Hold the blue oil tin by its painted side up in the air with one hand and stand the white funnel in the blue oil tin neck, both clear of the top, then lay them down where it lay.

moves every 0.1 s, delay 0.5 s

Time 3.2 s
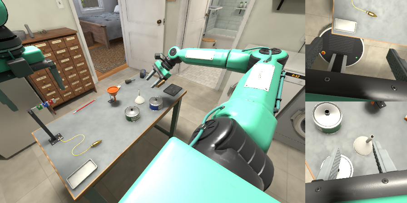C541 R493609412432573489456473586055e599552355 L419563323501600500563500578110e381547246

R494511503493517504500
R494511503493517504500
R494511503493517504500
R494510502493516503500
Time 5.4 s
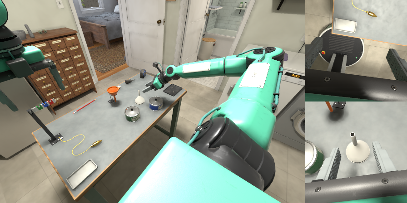C541 R486623418425563519525500597048e598552356 L419563323501600500563500578110e382547246

R486510502
R487509502
R492505501
hold
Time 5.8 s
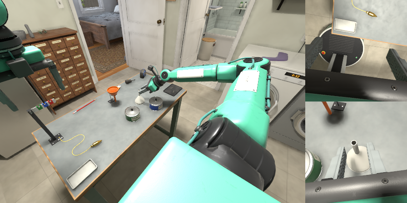C541 R478629419424562519525500597035e594562359 L419563323501600500563500578110e382547246

hold
hold
R500499499500500500470
R500499499
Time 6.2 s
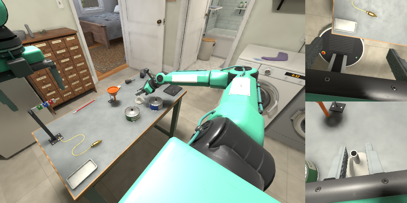C541 R472634421424562519525501597030e590572362 L419563323501600500563500578110e382547246

hold
hold
hold
hold
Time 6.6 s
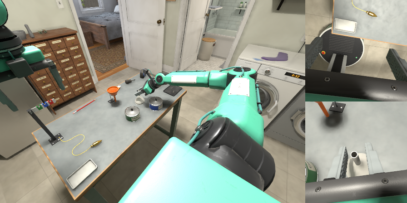C541 R472634421424562519525500597029e590573362 L419563323501600500563500578110e382547246

R500486498 L499500501504501499500e498499498
R500472498 L498501504507502498500e494500493
R500458498 L497501505511502496500e489499486
R499450498 L496502508514503495500e486502482
R499445497 L495502510517504494500e485509482
R497445496500500501500 L496502511518504494497
